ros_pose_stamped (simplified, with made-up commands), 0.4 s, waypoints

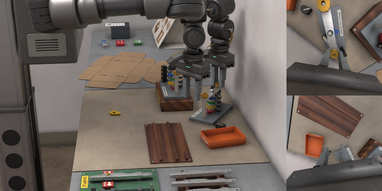R 502 -124 136, 0 0 -100, -64 77 0, 36. L 629 55 111, 0 0 -100, -52 86 0, 26. Base. Camera 264 -1599 730, 5 93 -37, 100 -6 -2
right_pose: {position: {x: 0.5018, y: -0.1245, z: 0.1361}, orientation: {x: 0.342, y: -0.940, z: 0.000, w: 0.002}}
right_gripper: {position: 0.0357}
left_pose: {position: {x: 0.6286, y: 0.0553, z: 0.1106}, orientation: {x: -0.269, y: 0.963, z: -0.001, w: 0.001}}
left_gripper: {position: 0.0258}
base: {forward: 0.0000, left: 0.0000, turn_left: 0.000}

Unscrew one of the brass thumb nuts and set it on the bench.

right_pose: {position: {x: 0.5019, y: -0.1245, z: 0.1360}, orientation: {x: 0.342, y: -0.940, z: 0.000, w: 0.002}}
left_pose: {position: {x: 0.6288, y: 0.0552, z: 0.1104}, orientation: {x: -0.269, y: 0.963, z: -0.001, w: 0.001}}
left_gripper: {position: 0.0408}
